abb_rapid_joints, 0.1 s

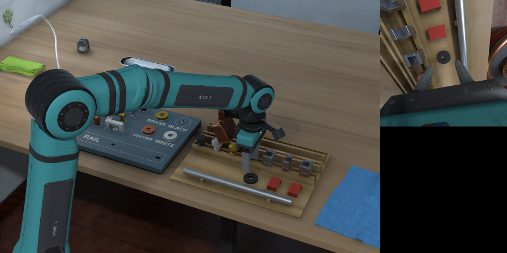R joints 39 9 104 0 67 -120, 573 -415 822, 0 0 -100, -99 16 0, 54. Camera -801 -661 1935, 78 24 -58, 28 -96 -2
MoveAbsJ [39.1,8.6,104.3,0.2,66.9,-119.9], vmax, fine, tool0;
g_MoveTo 53.9;

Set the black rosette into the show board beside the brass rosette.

MoveAbsJ [39.4,9.0,104.9,-0.1,65.8,-120.1], vmax, fine, tool0;
